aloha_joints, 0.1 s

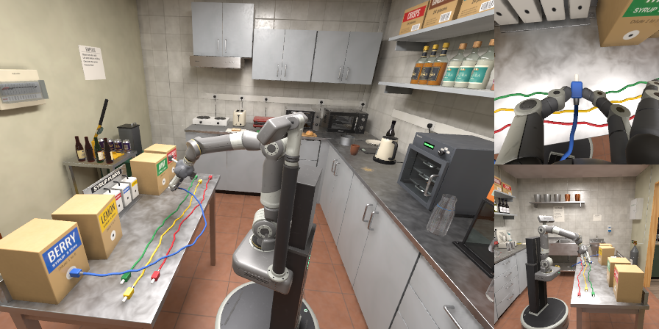R joints -15 -7 -14 113 -12 52 67, 579 18 142, 50 6 -86, 16 -99 2, 14, tips 0 -20 174, 30 123 158, 0 18 177, -30 126 155. Torso joints 535. Base. Camera -214 890 736, 37 -85 -37, -91 -41 4
[-0.269, -0.125, -0.243, 1.969, -0.204, 0.899, 1.174, 0.09, 0.000, -0.020, 0.174, 0.030, 0.123, 0.158, 0.000, 0.018, 0.177, -0.030, 0.126, 0.155, 0.535, 0.000, 0.000, 0.000]

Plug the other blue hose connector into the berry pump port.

[-0.298, -0.021, -0.227, 1.920, -0.101, 0.762, 1.160, 0.00, 0.000, 0.015, 0.155, 0.030, 0.127, 0.154, 0.000, -0.035, 0.141, -0.030, 0.126, 0.155, 0.535, 0.000, 0.000, 0.000]
